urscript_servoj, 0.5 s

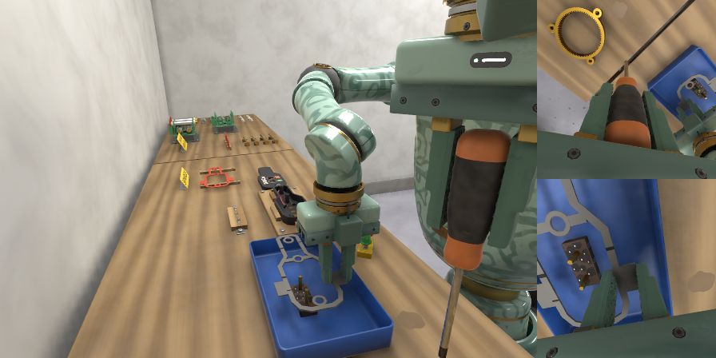R joints 104 -12 -102 71 127 -94 19, 451 127 59, -1 0 -100, -100 -1 1, 22. L joints 149 60 -121 105 156 -120 113, 445 338 263, -1 0 -100, 53 -85 0, 29. Torso joints 274. Base. Camera 620 504 375, -17 -92 -35, -98 20 -5
servoj([1.8221, -0.2051, -1.7839, 1.2414, 2.2221, -1.6489, 0.3360]) # right
rq_move(204) # right
servoj([2.6011, 1.0519, -2.1093, 1.8348, 2.7244, -2.0907, 1.9659]) # left
rq_move(188) # left
set_torso([0.274])
set_base([0.000, 0.000, 0.0000])

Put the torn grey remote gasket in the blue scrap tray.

servoj([1.7380, -0.2173, -1.8183, 1.2090, 2.1339, -1.5950, 0.3071]) # right
rq_move(216) # right
servoj([2.6019, 1.0519, -2.1095, 1.8347, 2.7253, -2.0914, 1.9663]) # left
rq_move(255) # left
set_base([0.000, 0.000, -0.0002])
